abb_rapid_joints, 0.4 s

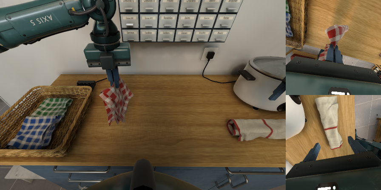R joints 113 85 -103 100 -86 99 -75, 387 -479 1055, 0 0 -100, -100 0 0, 90. L joints 104 30 -83 101 -76 101 -102, 426 90 1126, 1 0 -100, 8 -100 0, 3. Torso joints 424. Base. Head 0 42. Camera 113 0 1358, 74 0 -67, 0 -100 0
T_ROB_R: MoveAbsJ [112.7,84.9,-102.6,99.7,-86.2,99.2,-74.8], vmax, fine, tool0;
T_ROB_R: g_MoveTo 90.3;
T_ROB_L: MoveAbsJ [104.4,29.5,-83.1,100.5,-75.8,101.3,-102.1], vmax, fine, tool0;
T_ROB_L: g_MoveTo 2.8;
Set_torso [423.6];
Set_base [0.0,0.0,0.0];
Set_head [0.1,42.0];

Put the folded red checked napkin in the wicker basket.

T_ROB_L: MoveAbsJ [104.2,37.3,-82.1,101.8,-76.1,103.7,-108.3], vmax, fine, tool0;
T_ROB_L: g_MoveTo 0.8;
Set_base [0.0,0.1,0.0];
